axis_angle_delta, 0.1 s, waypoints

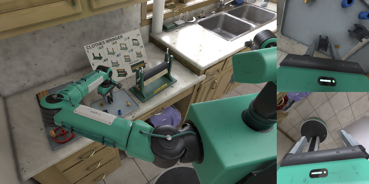R 364 -251 279, 0 0 -100, 0 -100 0, 110. L 587 422 43, 0 0 -100, -70 72 0, 44. Base. Camera -145 378 856, 67 -13 -73, -20 -98 0

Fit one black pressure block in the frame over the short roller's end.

right position: 0.0 -0.1 0.0; rotation: 0.40 -0.91 -0.08 0.1
left position: 0.0 0.0 -0.4; rotation: 0.05 -0.25 0.97 0.9
base: 0.0 0.0 0.0
